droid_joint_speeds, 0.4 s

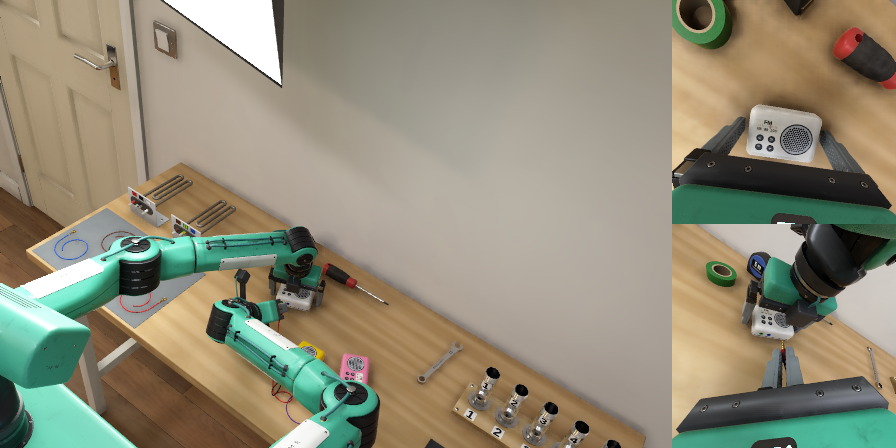R joints 78 7 -103 85 18 -78 57, 718 59 74, 85 -5 -52, 31 -75 58, 7. L joints 77 3 -85 34 72 -76 56, 818 84 20, 15 6 -99, 39 -92 0, 110. Torso joints 610. Camera -81 -498 1213, 66 37 -66, 57 -81 13

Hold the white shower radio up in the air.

[0.00, 0.00, 0.00, 0.00, 0.00, 0.00, 0.00, 1.00, 0.00, 0.00, -0.01, 0.00, -0.01, 0.01, 0.01, 0.36, 0.000]
